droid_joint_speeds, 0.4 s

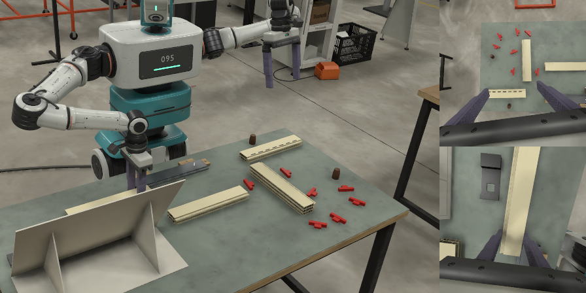R joints 82 55 -103 132 -106 79 -12, 318 -202 15, 0 -1 -100, -100 0 0, 55. L joints 129 69 -88 117 109 -109 59, 374 321 339, 24 3 -97, 14 -99 0, 128. Torso joints 393. Base. Camera 1542 -825 1006, -68 53 -50, 57 82 8

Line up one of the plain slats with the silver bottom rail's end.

[0.00, 0.00, 0.00, 0.00, 0.00, 0.00, 0.00, 0.46, 0.00, 0.00, 0.00, 0.00, 0.00, 0.00, 0.00, 0.00, 0.000, 0.000, 0.000, 0.000]
